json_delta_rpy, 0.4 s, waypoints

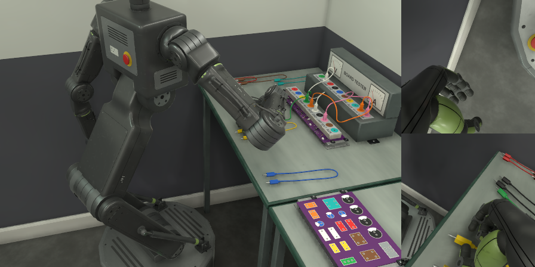R 298 -193 803, -27 8 -96, 29 96 0, 12, tips 17 28 106, 18 66 108, 6 44 75, -10 41 66, -21 39 60. L -162 304 439, -69 -32 -65, -40 -58 71, 36, tips 15 -21 124, 21 -72 126, 4 -73 125, -12 -73 122, -27 -75 109. Base. Camera -649 -1121 1668, 52 65 -55, 77 -63 -1

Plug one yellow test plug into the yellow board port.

{"right": {"position": {"x": 0.7, "y": 4.5, "z": -8.4}, "rotation": {"roll": 0.0, "pitch": 0.0, "yaw": -0.1}, "grip": 0.13, "thumb": {"thumb_x": 0.0, "thumb_y": -0.9, "thumb_z": -0.1}, "index": {"index_x": -0.5, "index_y": 0.6, "index_z": -0.1}, "middle": {"middle_x": 0.1, "middle_y": -0.1, "middle_z": 0.5}, "ring": {"ring_x": 0.0, "ring_y": 0.0, "ring_z": -0.4}, "little": {"little_x": -0.5, "little_y": 0.1, "little_z": -0.6}}, "left": {"position": {"x": 0.1, "y": 0.0, "z": 0.0}, "thumb": {"thumb_x": 0.1, "thumb_y": 0.3, "thumb_z": 0.0}, "index": {"index_x": 0.0, "index_y": -0.2, "index_z": 0.0}, "middle": {"middle_x": 0.0, "middle_y": -0.7, "middle_z": 0.0}, "ring": {"ring_x": 0.0, "ring_y": 0.1, "ring_z": 0.0}, "little": {"little_x": 0.0, "little_y": -0.6, "little_z": 0.3}}}
